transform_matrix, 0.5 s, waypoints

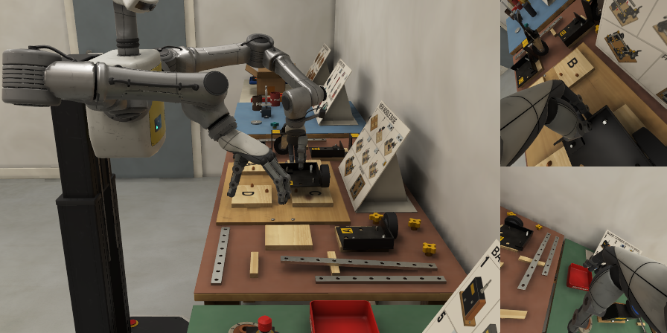R 433 -480 1073, 4 0 -100, 94 -35 4, 104, tips 9 -10 133, 25 112 135, 7 113 135, -11 113 131. L 565 165 911, 0 -39 -92, -3 -92 39, 2, tips 17 -40 134, 26 -58 135, 7 -59 135, -11 -55 131. Base. Camera 455 -1566 1508, -3 94 -33, 100 3 -2
right matrix: 0.348 0.937 0.043 0.433 0.938 -0.348 0.000 -0.480 0.015 0.040 -0.999 1.073; gripper: 0.104; thumb: 0.009 -0.010 0.133; index: 0.025 0.112 0.135; middle: 0.007 0.113 0.135; ring: -0.011 0.113 0.131
left matrix: 1.000 -0.026 0.002 0.565 -0.023 -0.919 -0.393 0.165 0.012 0.393 -0.919 0.911; gripper: 0.002; thumb: 0.017 -0.040 0.134; index: 0.026 -0.058 0.135; middle: 0.007 -0.059 0.135; ring: -0.011 -0.055 0.131
base: 0.000 0.000 0.000

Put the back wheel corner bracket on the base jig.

right matrix: 0.348 0.937 0.043 0.433 0.938 -0.348 -0.001 -0.479 0.014 0.041 -0.999 1.074
left matrix: 0.999 -0.052 0.009 0.595 -0.043 -0.893 -0.448 0.372 0.031 0.447 -0.894 0.911; gripper: 0.000; thumb: 0.019 -0.066 0.123; index: 0.022 -0.045 0.129; middle: 0.006 -0.052 0.132; ring: -0.011 -0.052 0.130
